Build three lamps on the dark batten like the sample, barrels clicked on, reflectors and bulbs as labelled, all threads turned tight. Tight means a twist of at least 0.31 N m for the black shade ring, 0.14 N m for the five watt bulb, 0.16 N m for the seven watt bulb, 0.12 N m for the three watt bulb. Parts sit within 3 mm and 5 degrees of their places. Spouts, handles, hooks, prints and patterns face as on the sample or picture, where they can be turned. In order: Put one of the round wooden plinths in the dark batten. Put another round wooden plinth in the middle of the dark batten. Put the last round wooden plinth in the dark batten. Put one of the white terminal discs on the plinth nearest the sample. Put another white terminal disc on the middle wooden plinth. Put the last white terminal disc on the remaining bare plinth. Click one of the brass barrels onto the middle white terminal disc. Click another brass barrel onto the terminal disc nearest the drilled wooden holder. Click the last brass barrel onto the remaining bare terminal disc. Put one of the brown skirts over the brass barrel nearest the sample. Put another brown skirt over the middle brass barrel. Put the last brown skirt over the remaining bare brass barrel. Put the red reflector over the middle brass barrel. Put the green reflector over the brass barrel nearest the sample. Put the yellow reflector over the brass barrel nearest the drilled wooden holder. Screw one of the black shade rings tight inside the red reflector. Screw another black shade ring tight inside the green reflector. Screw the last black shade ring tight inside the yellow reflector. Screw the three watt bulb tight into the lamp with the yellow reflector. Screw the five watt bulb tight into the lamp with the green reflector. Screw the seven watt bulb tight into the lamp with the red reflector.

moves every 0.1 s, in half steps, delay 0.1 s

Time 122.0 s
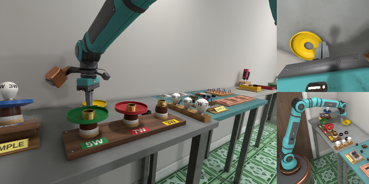C512 R450549396500600500485500401001

R548418481500516500500
R577422468501520501500
R600440458500522500500
R617458453500524500500
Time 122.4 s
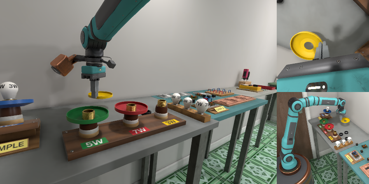C512 R461537392500600500474500403001

R621466452500524500500
R623468451500524500500
R621468449500524500500
R623468451501524499500
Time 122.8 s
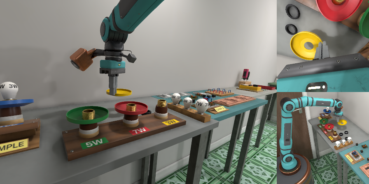C512 R482532384499600500460499408001

R620466451501522499500
R621466452500522497500
R618468452499522499500
R608478456499522499500
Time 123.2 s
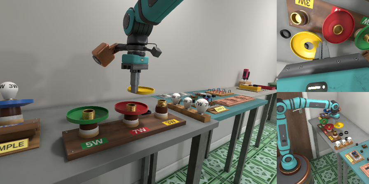C512 R503526375500600500448500415001

R594488461500520500500
R565510473501514499500
R538524485501510499500
R515526492
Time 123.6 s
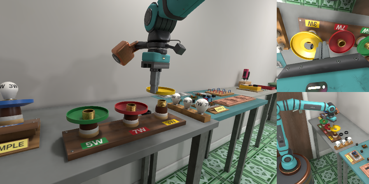C512 R516527370499600500440500420001

hold
hold
R500496500
hold
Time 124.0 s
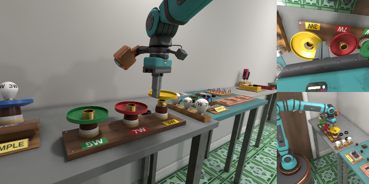C512 R517529369500600500439500421001

hold
hold
R502506496
R503516494
R503526494
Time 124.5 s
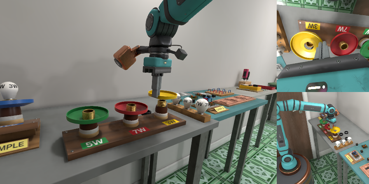C512 R517530370500600500439500421001

R502532496
R500532497
R499528499500500500517
hold
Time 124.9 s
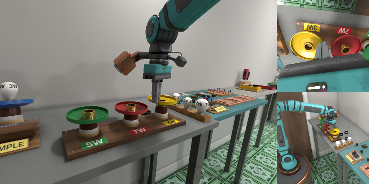C512 R517535369500600500439500421001

R500506497
hold
R501496499
R501482499
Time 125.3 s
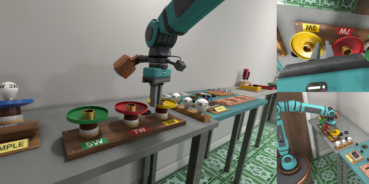C512 R517537369500600500439500421018

R501466501
R498440510500498500500
R494424527500494500500
R489428556500492500500
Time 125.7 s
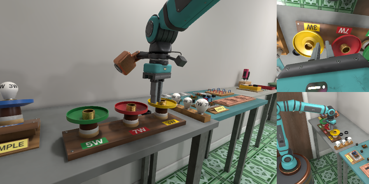C512 R517530370500600500439500420018

R483448583500492500540
R479478602499492499500
R479506605500492500500
R483542588500492500500
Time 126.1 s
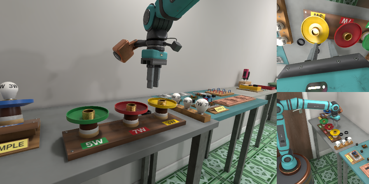C512 R514522385500600499444500417054

R487572563500492500500
R493594534500492500500
R496600514501492501500
R501586501501494501500
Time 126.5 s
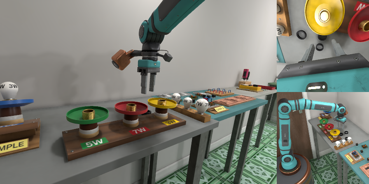C512 R512535396500600499448499415058

R501562499
R500532497501498499500
R500512497
hold
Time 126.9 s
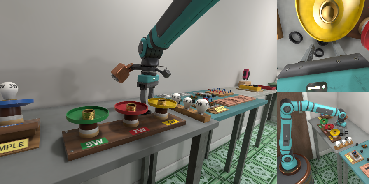C512 R512546396500600499450500414058

hold
R500516500
R500534500501500501500
R500544500
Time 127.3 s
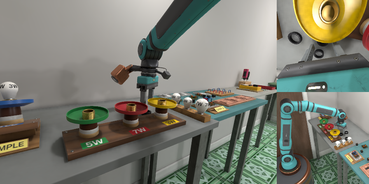C512 R512549396500600500450500414058

R500536497
R500520497
hold
hold
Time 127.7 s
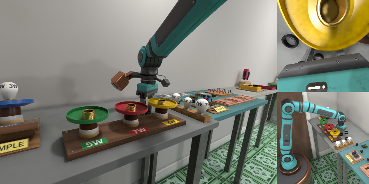C512 R512554396500600500450500414058

R501496499500500500480
hold
hold
R499498499
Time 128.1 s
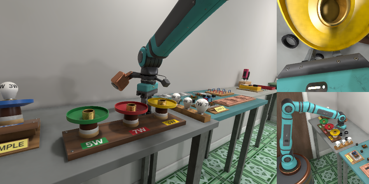C512 R512554396500600500450500414044

hold
R499496499500500500493
R501490499500500500504
R501476499500496500500
R501458499500492500500
R500428497500482500500
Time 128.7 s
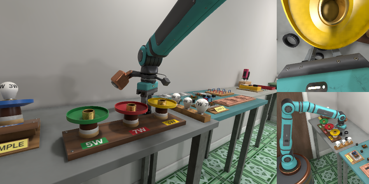C512 R512552396500600500451500413044

R500404497500474500500
R500382497500468500500
R499374493500466500500
R495370486500464500500
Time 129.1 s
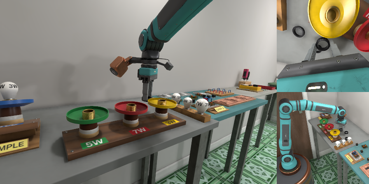C512 R512532396500600500468500405044

R491372475500462500500
R484380461500462500500
R477388445500464500500
R467404425500464500500
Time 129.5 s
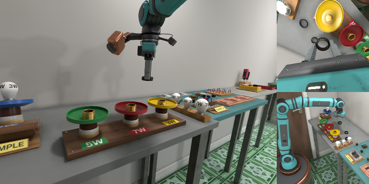C512 R509511390500600500490500400044

R462418410500464500500
R456440397500464500500
R454462393497464500500
R458500400497466500500
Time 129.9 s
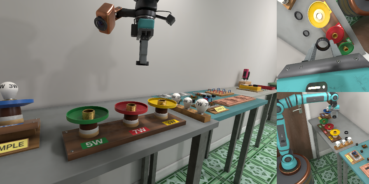C512 R502499373500600501512501401044

R464538416497468500500
R477580442499468501500
R485606465499466501500
R495618486501464501500
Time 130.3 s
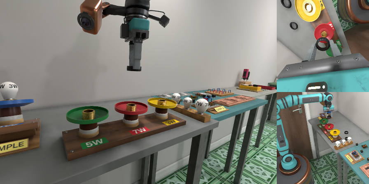C512 R497510362500600500532500405044

R499614493500466500500
R502592496500474500500
R501566499500482500500
R501536499
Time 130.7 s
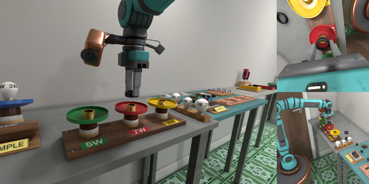C512 R496528361500600500548500412044

hold
hold
hold
R500506500
R500516500
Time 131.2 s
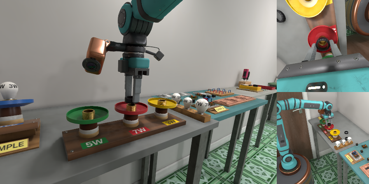C512 R496530361500600500550500413044

R500524500
R501524499
R501522499
R501520499500506500500
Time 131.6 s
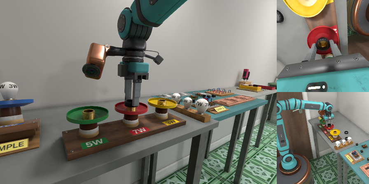C512 R496534361500600500550500413044

R501512499500546500500
R501504499500590500500
R500502500500624500500
R500502500500634500500
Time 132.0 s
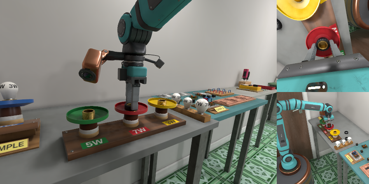C512 R496536361500600500519500402044

R500502500500638500500
R500502500500636500500
R500502500500616500500
R500502500501584501500
